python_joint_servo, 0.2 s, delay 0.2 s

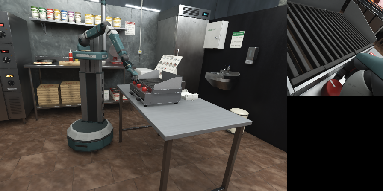R joints -62 60 86 0 15, 344 584 908, -16 4 -99, 64 76 -7, 26, tips 15 19 124, 16 75 125, 7 43 71. Torso joints 774. Base. Camera 1736 744 1205, -96 -5 -29, -7 100 6
arm.servo_j([-1.083, 1.055, 1.494, 0.001, 0.267])
arm.gripper.move(0.026)
arm.move_thumb(0.015, 0.019, 0.124)
arm.move_index(0.016, 0.075, 0.125)
arm.move_middle(0.007, 0.043, 0.071)
torso.move(0.774)
base.move(0.000, 0.000, 0.000)

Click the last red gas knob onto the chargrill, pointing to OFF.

arm.servo_j([-1.081, 1.055, 1.491, 0.005, 0.266])
arm.gripper.move(0.024)
arm.move_thumb(0.015, 0.020, 0.124)
arm.move_index(0.015, 0.074, 0.126)
arm.move_middle(0.007, 0.044, 0.074)
